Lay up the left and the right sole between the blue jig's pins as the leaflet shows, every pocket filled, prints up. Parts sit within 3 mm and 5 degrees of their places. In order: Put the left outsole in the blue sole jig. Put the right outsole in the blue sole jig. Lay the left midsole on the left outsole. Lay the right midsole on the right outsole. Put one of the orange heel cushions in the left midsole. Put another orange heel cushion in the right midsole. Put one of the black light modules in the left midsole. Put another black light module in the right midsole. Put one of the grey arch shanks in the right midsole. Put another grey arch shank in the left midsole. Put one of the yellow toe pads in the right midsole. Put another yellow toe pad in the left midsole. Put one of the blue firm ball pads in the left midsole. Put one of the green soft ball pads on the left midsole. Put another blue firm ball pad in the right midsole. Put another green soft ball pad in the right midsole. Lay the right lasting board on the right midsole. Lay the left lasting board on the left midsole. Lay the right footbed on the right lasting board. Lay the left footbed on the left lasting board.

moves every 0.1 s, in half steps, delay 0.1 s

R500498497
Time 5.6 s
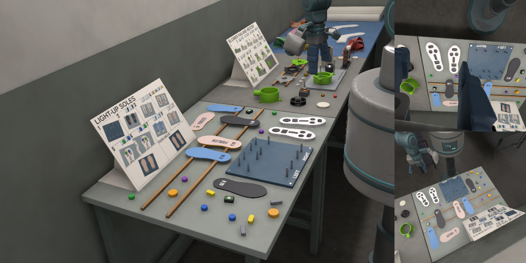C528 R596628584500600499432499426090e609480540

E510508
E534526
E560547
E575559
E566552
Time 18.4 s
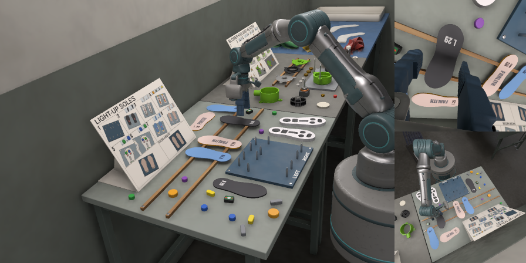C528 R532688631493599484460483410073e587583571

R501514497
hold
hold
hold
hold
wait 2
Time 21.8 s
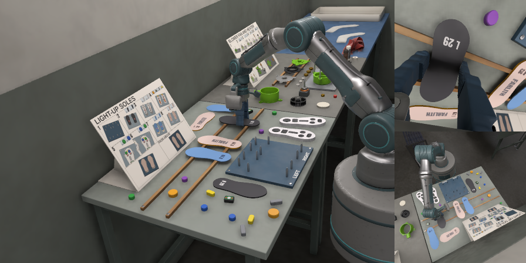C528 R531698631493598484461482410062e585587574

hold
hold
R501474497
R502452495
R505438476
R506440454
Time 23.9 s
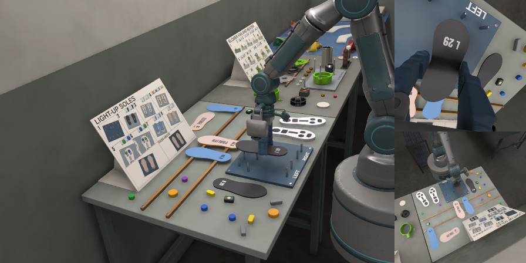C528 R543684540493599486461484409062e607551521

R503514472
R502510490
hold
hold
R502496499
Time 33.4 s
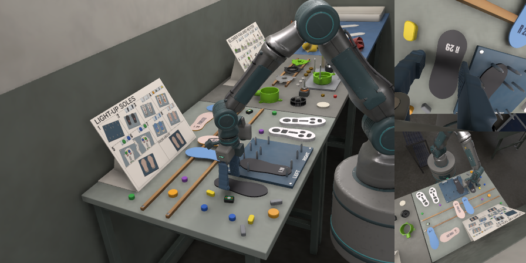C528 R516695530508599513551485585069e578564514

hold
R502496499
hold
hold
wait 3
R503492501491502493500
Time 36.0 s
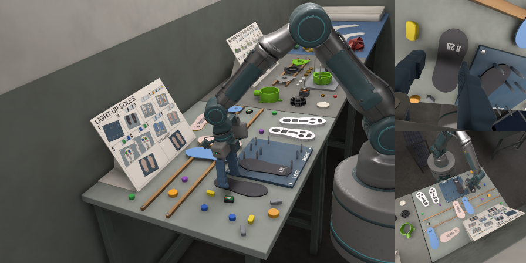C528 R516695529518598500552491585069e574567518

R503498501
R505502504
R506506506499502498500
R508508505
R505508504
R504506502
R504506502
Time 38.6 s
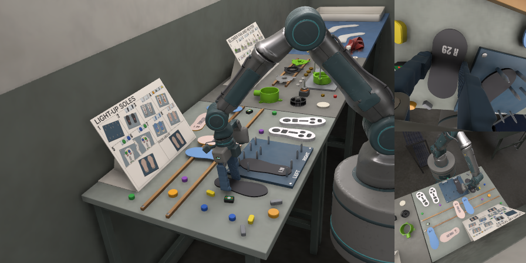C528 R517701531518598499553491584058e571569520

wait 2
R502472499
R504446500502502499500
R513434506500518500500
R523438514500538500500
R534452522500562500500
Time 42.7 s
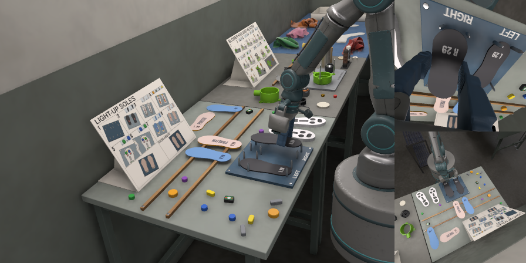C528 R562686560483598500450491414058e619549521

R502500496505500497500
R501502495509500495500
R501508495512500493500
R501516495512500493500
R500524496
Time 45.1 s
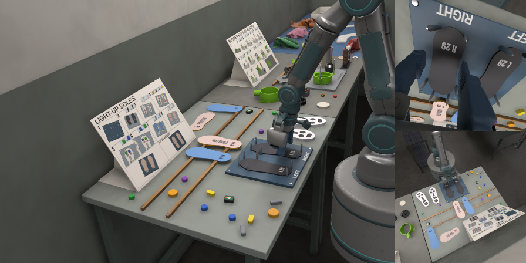C528 R562693559488599509449501414068e612551524

R508442525496500498500
R516458563491500496500
R526476596488500495500
R531492609485500495500
R532502609487498494503
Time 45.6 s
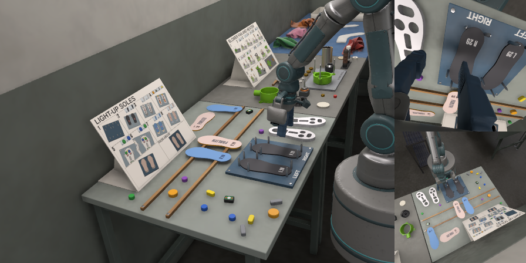C528 R566682574490599501449496414068e618549523

R529516604489498493500
R526528592490500494500
R520540567493500495500
R514546540
R506540518
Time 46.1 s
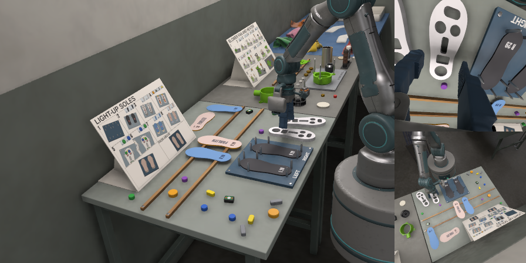C528 R572689598494599489450488414071e611557545

R502528503502500499500
R502512499
hold
hold
R499498498
hold
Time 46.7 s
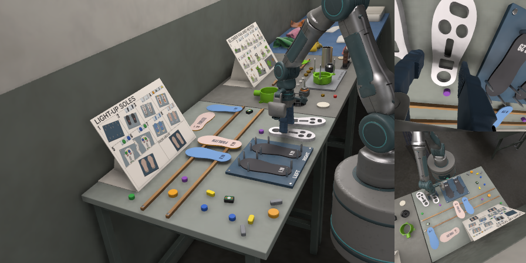C528 R572694599494599490450488414071e609559551

hold
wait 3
R502504496
R502510496
R502514496
R501516497
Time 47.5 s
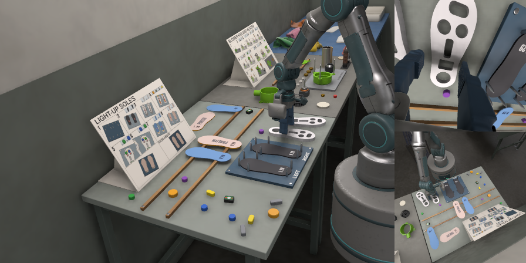C528 R573696599494599490450489414071e608560551

R501514497
R501510497
R500504500
R500500500500500500500
hold
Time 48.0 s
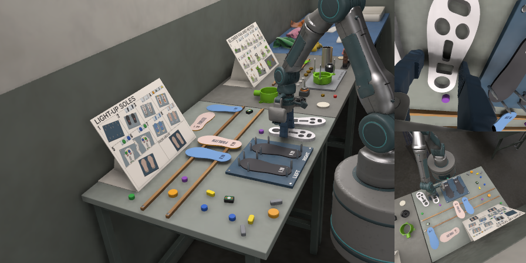C528 R573700599494599490450488414071e607561554

R501498497500500500484
hold
hold
hold
hold
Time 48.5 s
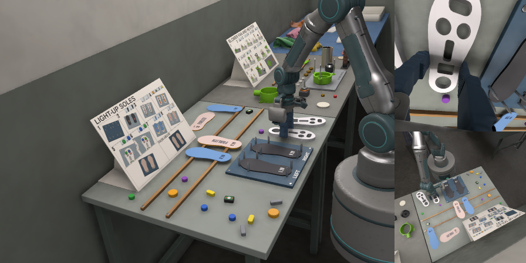C528 R573700599495599490450488414061e607561554

hold
R502470499500500500493
R501444497500498500504
R496434486500482500500
R491440473500462500500
R486454460500438500500
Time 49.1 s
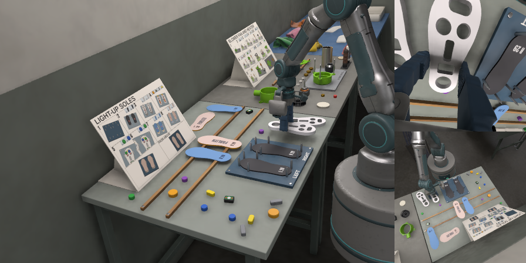C528 R572690598495599490455488411061e610558548

R483466451499420498500
R480478445500412498500
R480486445500412498500
R481492446500412500500
R480494445498412499500
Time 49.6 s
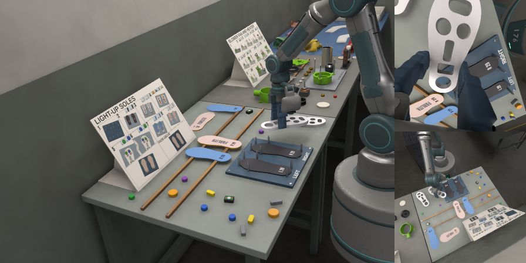C528 R568682586503599489526489404061e610554538

R481496445498412499500
R482496446500412500500
R481496445500412500500
R480498445500412500500
R481498447500412500500
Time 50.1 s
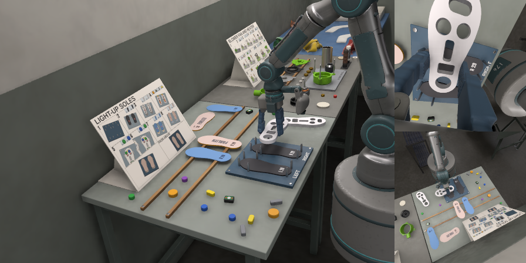C528 R562682571511599495589488456061e609552529

R482498447500412500500
R482500446500412500500
R481500447498414502500
R481502448498416501500
R484504450500420500500
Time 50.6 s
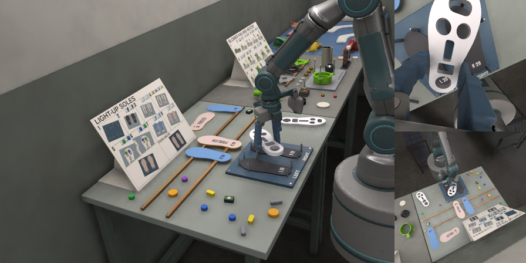C528 R557682557511599505592488538061e609551522

R487504457500432500500
R489506467499444502500
R493508477499462501500
R496510485498478501500
hold
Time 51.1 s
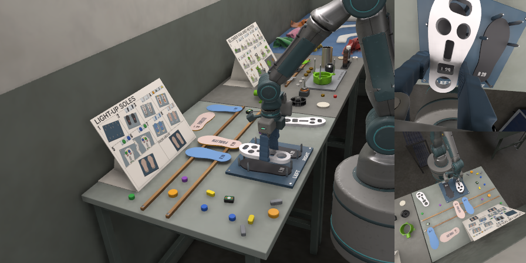C528 R553684546507599510555488583061e609550518

R502500499501498502500
hold
hold
hold
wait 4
R503504501497500499500
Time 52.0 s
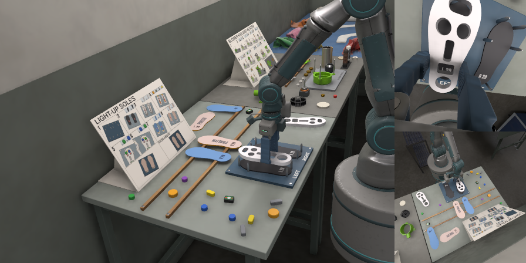C528 R553685546506599510551488585061e609550517

R505514501496502498500
R505524501
R503528501
R502526499
R503524498
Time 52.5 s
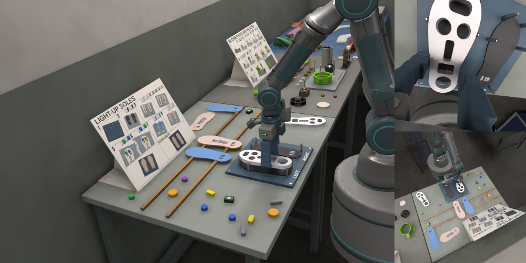C528 R553690546507599508552489585061e605552520

R503518501
R503514501
hold
R503500501500500500510
R504496502500500500509
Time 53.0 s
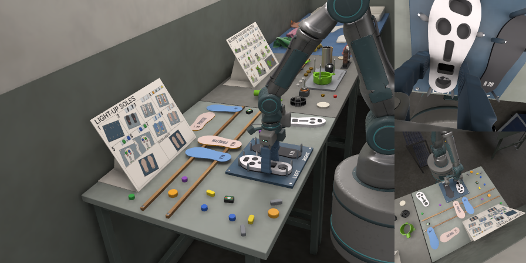C528 R553695546507599509552489585061e600553521

hold
R502496503
R502498503
hold
hold
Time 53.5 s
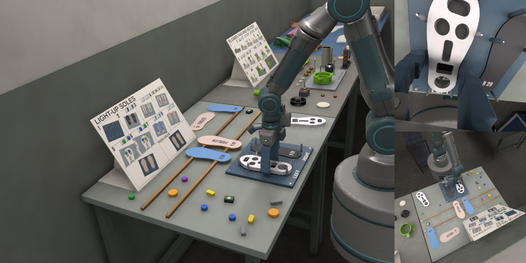C528 R553695547507599509552489585070e601553521

hold
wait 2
R502476499
R504456502500504500500
R510458513500526500500
R515472528500552500500
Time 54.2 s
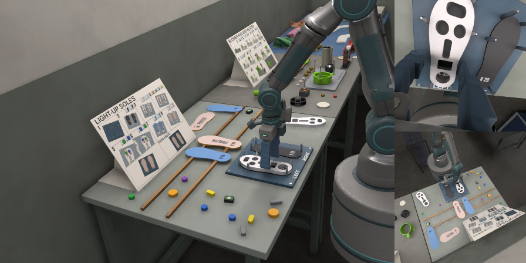C528 R554689547507599508555489583070e605552520

R518482541500576500500
R522486548499590501500
R525492550499594502500
R526494550500596500500
R525496549501596498500
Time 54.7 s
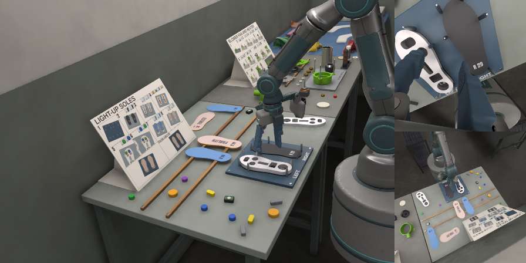C528 R559686559510600500597490520070e608552524

R524498551500594498500
R524498550500594500500
R523498550500596500500
R525498548500596500500
R525498549500594500500
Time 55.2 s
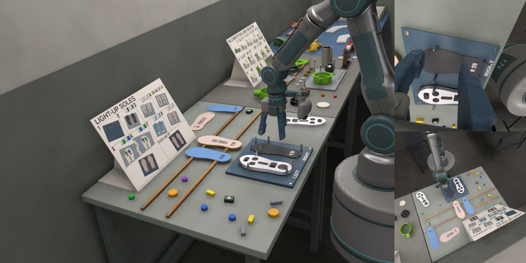C528 R565686573507599491575489435070e608553532

R522496549500594500500
R523498549501594498500
R523498549501596498500
R524498550502596500500
R524498549502594500500
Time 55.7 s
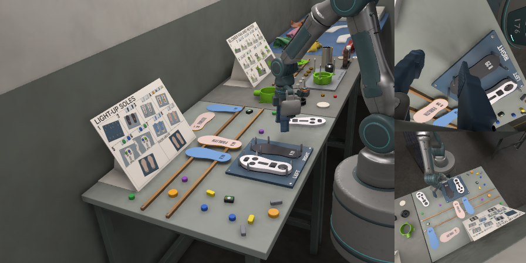C528 R571686587498599489494488401070e611554539

R523498547500594500500
R523498547500596500500
R523498549501596502500
R521498550501594502500
R522498549500594500500
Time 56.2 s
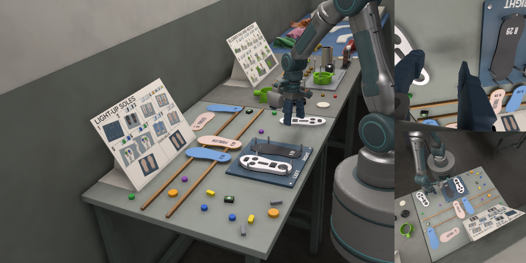C528 R577686601490599494418488444070e615555543

R522498547500596500500
R522496548500596500500
R523496550502596500500
R522498547502596500500
R521498546500596500500
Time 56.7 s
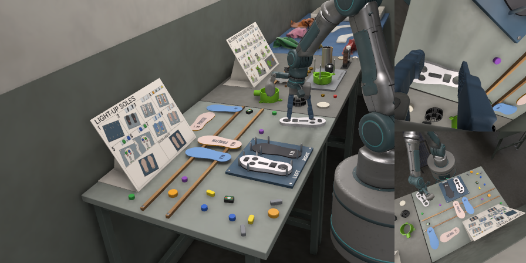C528 R584686616489599504409489540070e617557548

R521498548500596500500
R523500548500596500500
R522502548501594501500
R523508548502594501500
R521512545501592498500
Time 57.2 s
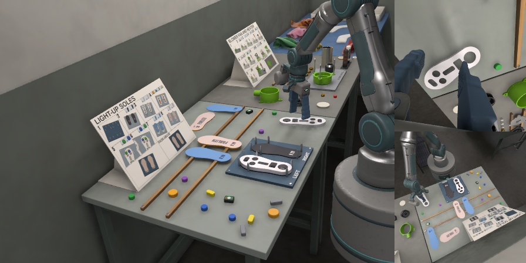C528 R590687630496599510476489596070e616560555

R517518539500580498500
R514522531502564500500
R511524517502540500500
R505522507502520500500
R500512502502508500500
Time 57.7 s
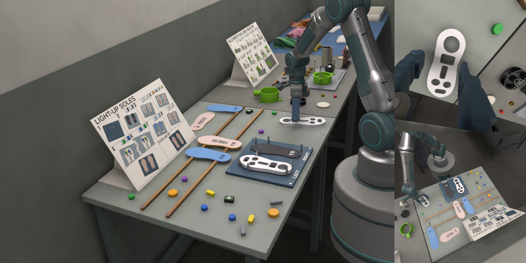C528 R593693637502599510525490596070e615565563

hold
hold
R501498498500500500500
hold
hold
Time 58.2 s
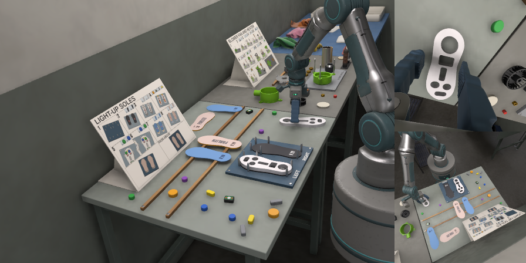C528 R593694637503599511527489596070e614565564

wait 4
R499496498
R499496496
hold
hold
hold
R499502496
R498510494
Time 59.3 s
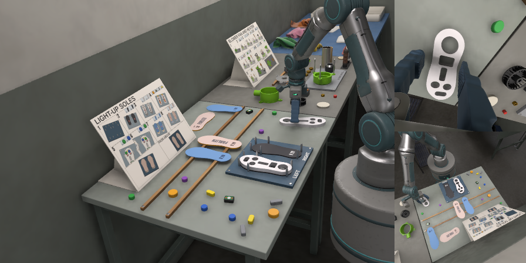C528 R593694637503599511527489596070e614565564

R498516494
R499516496499500498500
R501514496
R501510498
R501510496500500500482
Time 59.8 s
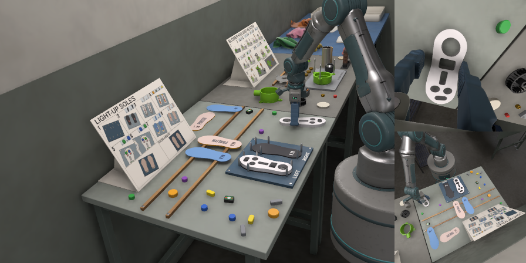C528 R593698637503599511527489596070e613567566

hold
hold
hold
hold
hold
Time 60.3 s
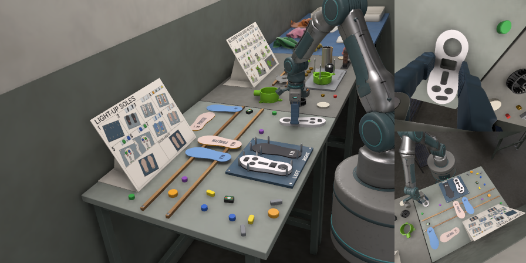C528 R593698636503600509527491596052e613567566

hold
hold
R502504501502500499516
R501498502
R501496502502500501500
R501494498
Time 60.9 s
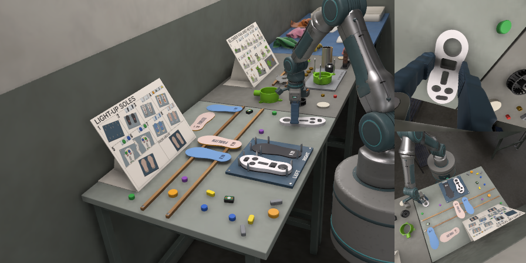C528 R593698637503600508527492596052e613567566

R501484498502500499500
R501472498
R499470498
R501478496
R499488496
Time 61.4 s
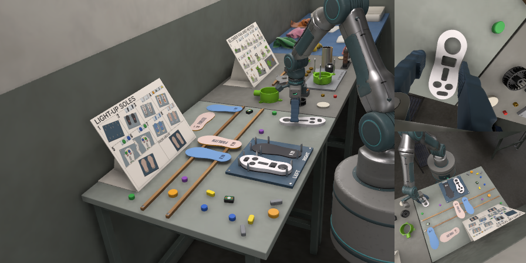C528 R593694637503600509527491596068e614565564

R499494498
hold
hold
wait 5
R501498498502500499500
R501500496504500499500
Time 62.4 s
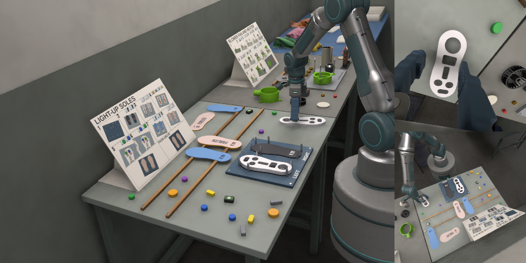C528 R593692637503600509527491596068e614565563

R501504496
R501508496
R501506498
hold
hold
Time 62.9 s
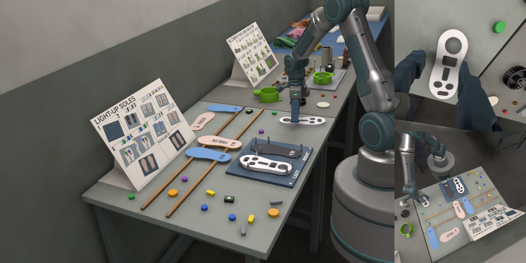C528 R593694636503599510527489596068e614565563

R499498498
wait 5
R502502501502502499500
R502510506
R501516504
R500518500
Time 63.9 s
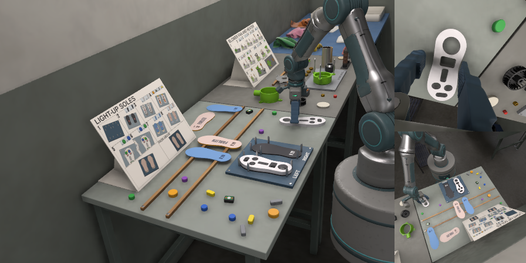C528 R593697638504599511527489595068e614567565

R501514498
R501510498
hold
hold
R499498498500500500484
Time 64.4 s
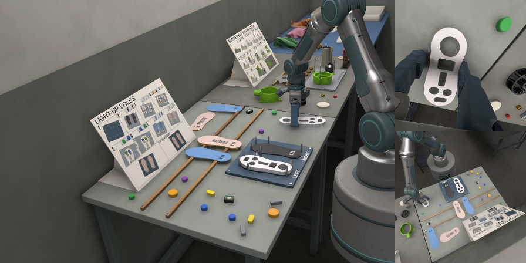C528 R593700638504599511528489595068e613568567

hold
hold
hold
hold
R499496498501500502492
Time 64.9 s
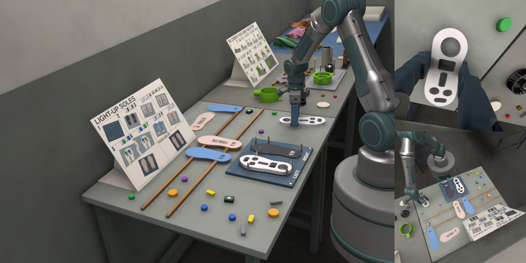C528 R593700638504599511528489595059e613568567

hold
R501496498500500500500
hold
hold
R499472498
R498444494500498500500
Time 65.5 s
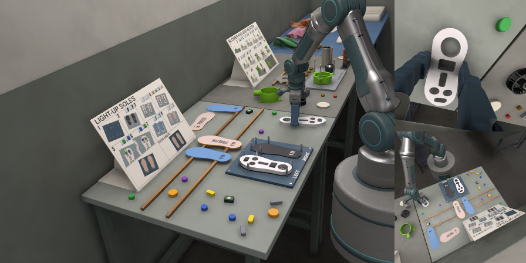C528 R593699638503599510528489595059e613568567

R494430481500484500500
R488432464500466500500
R476446440500440500500
R468464420500418500500
R465480410500408500500
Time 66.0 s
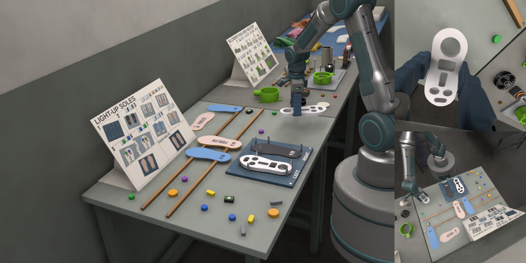C528 R590684631500599511501489599059e616559554

R466490409498408500500
R464496409498408499500
R464498409497408501500
R466500410497408500500
R465500409498406501500
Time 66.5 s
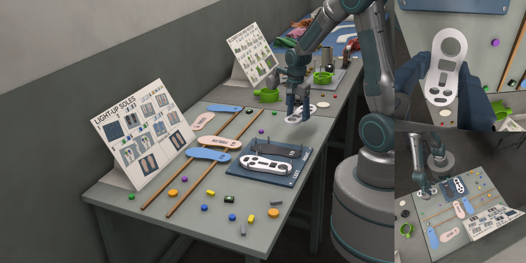C528 R581681607492599508425489565059e618553539

R463498410498406501500
R465498411498408501500
R464498411498408500500
R464500410498408500500
R465500410498408500500
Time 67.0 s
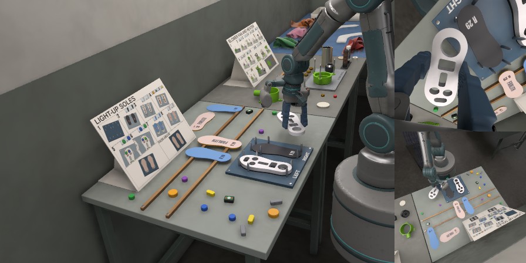C528 R571682583489599499402489482059e618550529

R467502415498412499500
R472506426497426501500
R476510441497440500500
R486512461497460500500
R492512476498476501500
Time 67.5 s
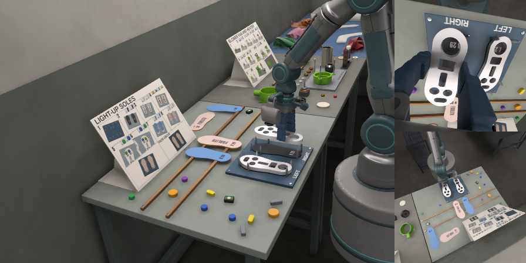C528 R563683562493599491440489421059e616550524

R498508489
R501502497500498500500
R502498499
hold
hold
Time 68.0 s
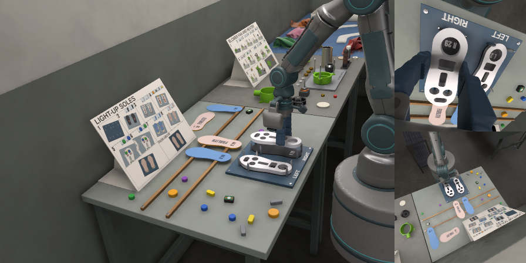C528 R562685559494599490449488415059e614550525

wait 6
R503498501
hold
hold
hold
R502506499
R504514500498498501500
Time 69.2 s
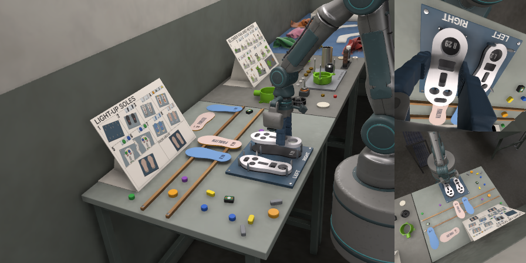C528 R562685559494599490449488415059e614550525

R504524500
R503528501
R502528499
R500524500
R502518499
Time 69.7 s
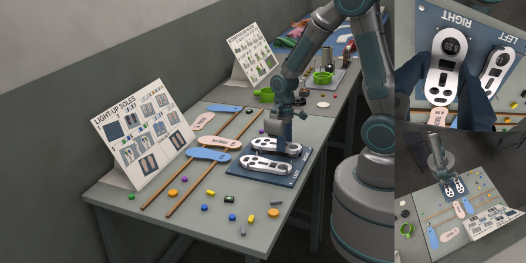C528 R562693560494599489450487414059e610552529

R502512499
R501506497
R501502497501500502510
R500498496500500500508
R500498496500500500500
